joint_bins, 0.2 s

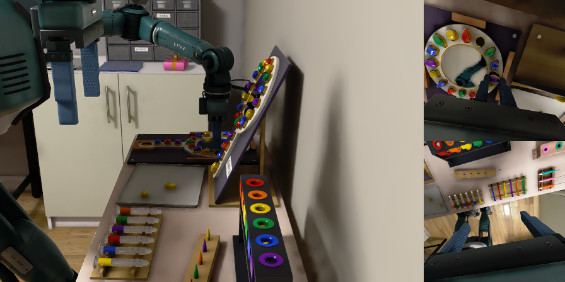R joints 136 71 -99 123 -58 110 -123, 301 -294 1122, 0 0 -100, 0 -100 0, 110. L joints 88 52 -101 95 -92 78 43, 483 276 849, 0 0 -100, 0 -100 0, 21. Torso joints 358. Base. Camera 458 -885 1290, 1 94 -35, 100 -1 1

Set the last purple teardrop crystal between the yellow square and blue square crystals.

128 128 128 128 128 128 128 255 128 128 128 127 128 128 128 0 128 128 128 128
